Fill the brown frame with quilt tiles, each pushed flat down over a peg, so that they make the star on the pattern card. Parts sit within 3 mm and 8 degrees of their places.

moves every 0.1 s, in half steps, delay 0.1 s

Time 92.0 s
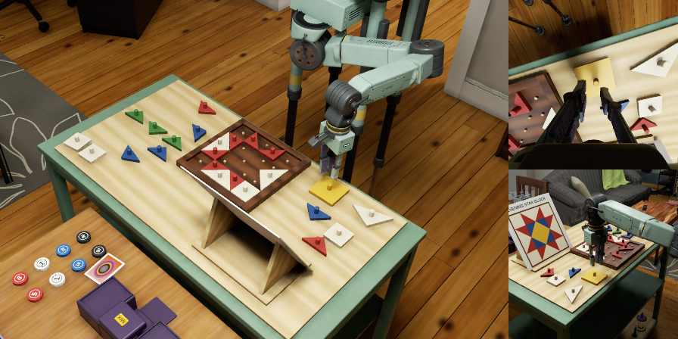C544 R561785548500600501551501414024e626734609

R502502498
R500500500
hold
hold
R496516501
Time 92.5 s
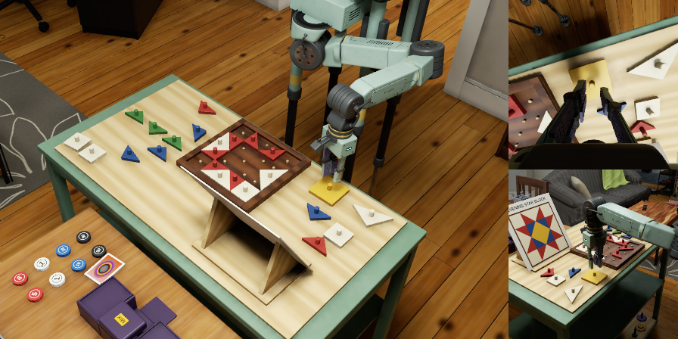C544 R561786547500600500551500414024e626734609

R494534503
R496542503
R498542500
R500532500
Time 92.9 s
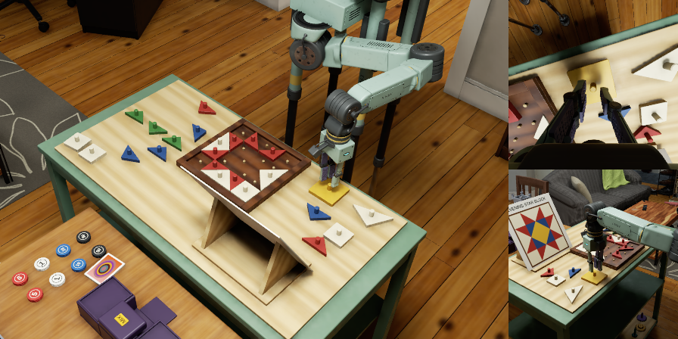C544 R560793548500600500551500414024e627737609

R500522500
R500510500
R500504500
R500500500
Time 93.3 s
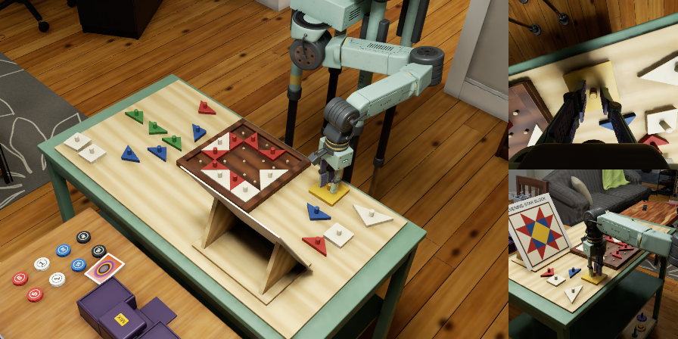C544 R560797548500600500551500414024e627739608

hold
hold
hold
R500500500500500500483
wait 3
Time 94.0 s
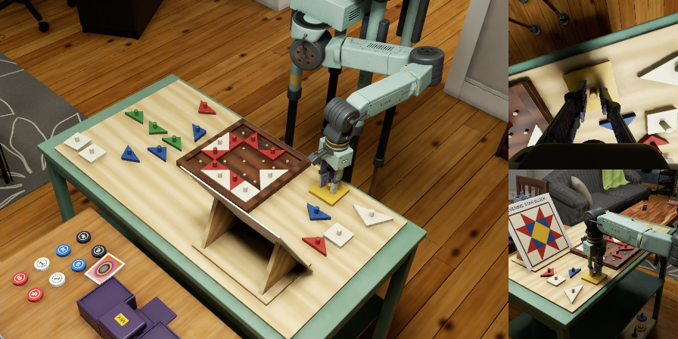C544 R560797548500600500551500414015e627739609

hold
hold
hold
hold
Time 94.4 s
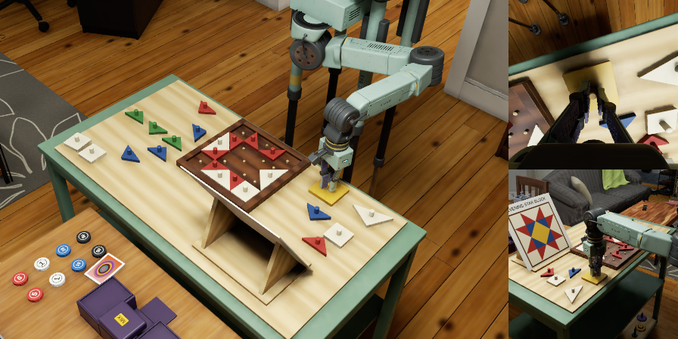C544 R560797548500600500551500414011e627739609

R500484500
R500458500
R490434504500504500500
R472424513500512500500
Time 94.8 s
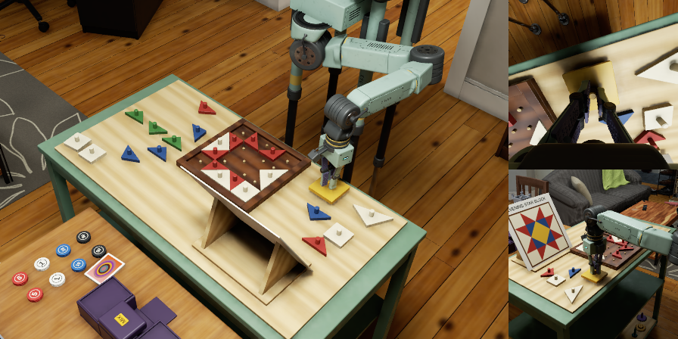C544 R560791548500600500551500414010e626735609

R445432523500522500500
R424456530502528500500
R414478534502532500500
R409492537500534500500
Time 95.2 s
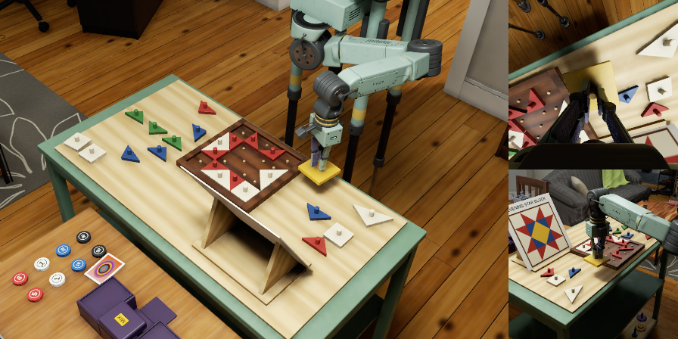C544 R547779553500600500535500406010e620729602

R409498539500536500500
R411500538500536502500
R409500537500534502500
R407500537500534502500
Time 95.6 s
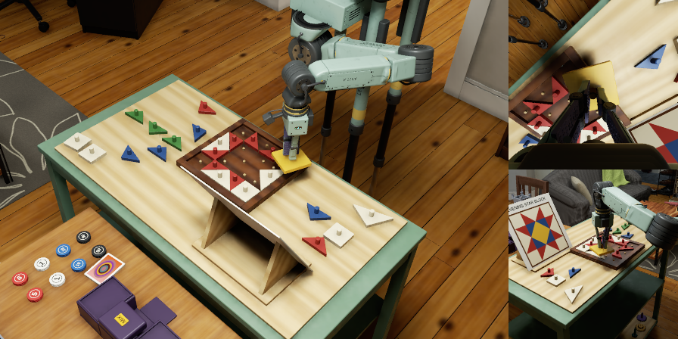C544 R530778560501600500513500401010e613728594

R409502537500534500500
R409504537500536500500
R418516533500532502500
R432534529502526502500
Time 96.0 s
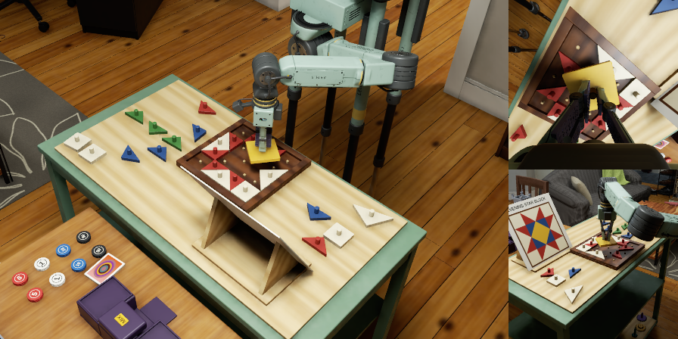C544 R510779568501600500487500401010e599726583

R456544519500516502500
R481544507500508502500
R496530501
R500514500
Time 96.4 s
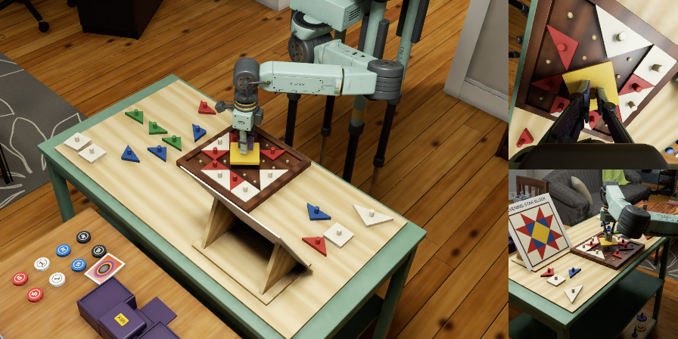C544 R500788572500600500473500404010e590730576

hold
hold
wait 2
R500502500500498500500
R500506502500494500500
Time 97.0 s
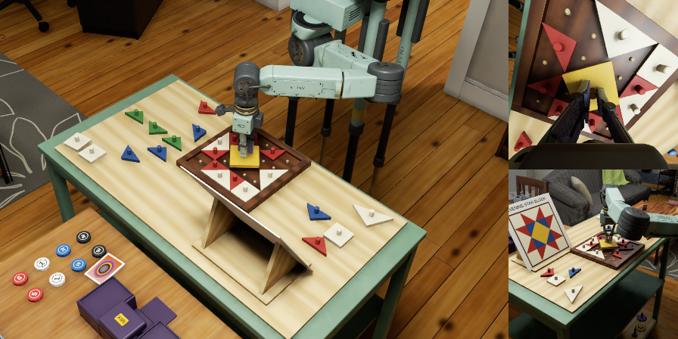C544 R500789572500600500473500404010e591731576

R500510502500494500500
R500510500
R500510500500498500500
R500510500
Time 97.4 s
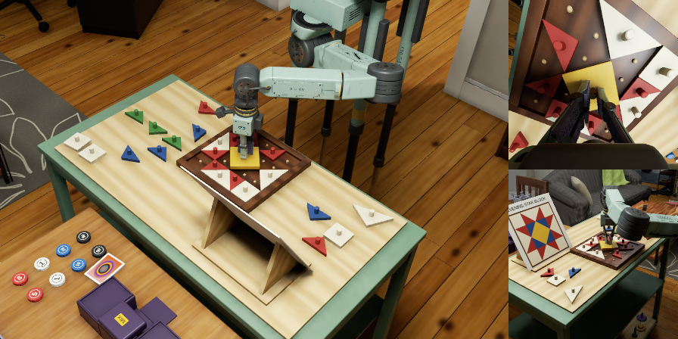C544 R500791572500600500476500403010e591731576

R500510500
R500510500
R502512500
R502508500
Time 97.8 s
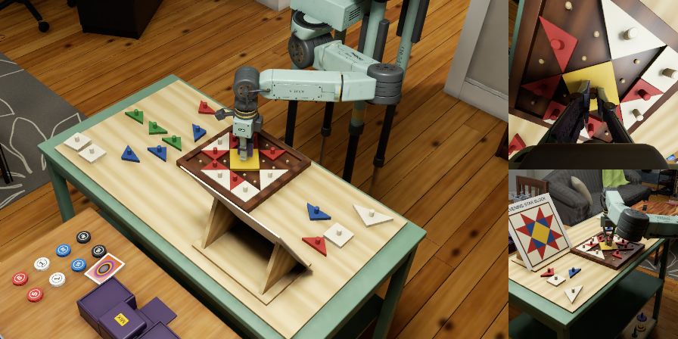C544 R500793573500600500477500403010e591732576

R502504500
hold
hold
R500500500500500500500
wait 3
R500500500500500500513
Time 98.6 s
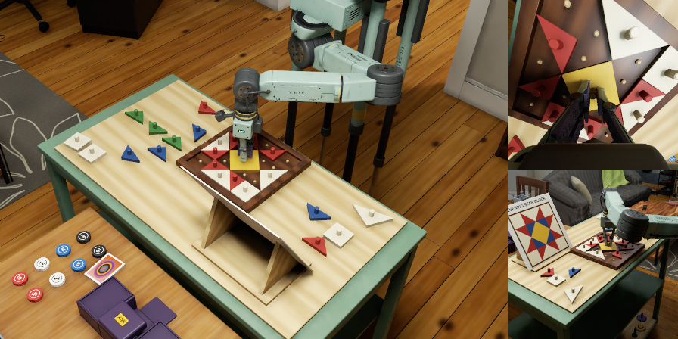C544 R500794573499600500477500403010e591732576

hold
hold
hold
hold
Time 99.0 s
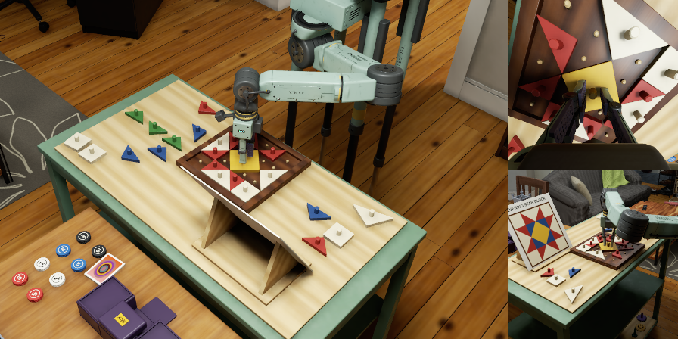C544 R500794573499600500477500403024e591732576

hold
R500488500
R498462502
R484446517
R456450541500502498500
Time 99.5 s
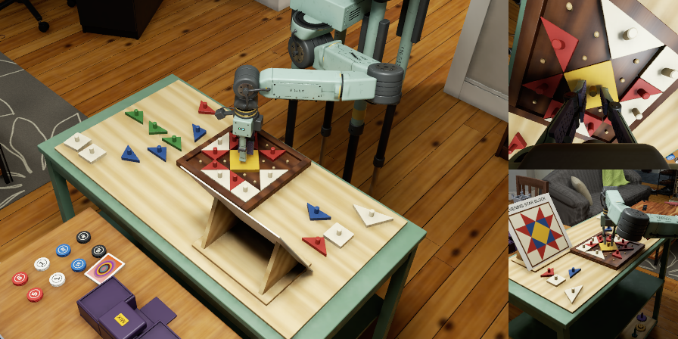C544 R500788573499600500477500403024e590729576

R431466564
R421484575
R419494580
R419498578e398508472
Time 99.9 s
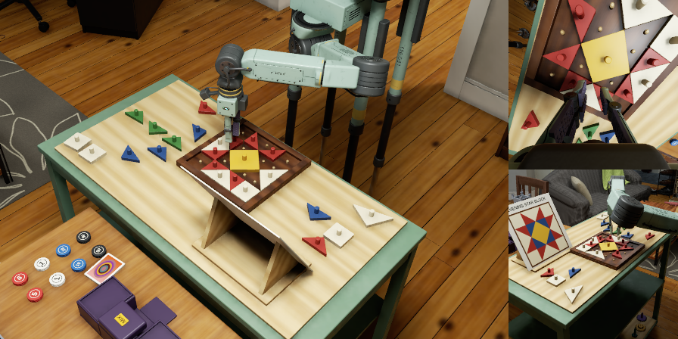C544 R485782587501600500476500403024e571722572

R419502576500502502500e397520474
R422508573e399508486
R435512561
R454518544
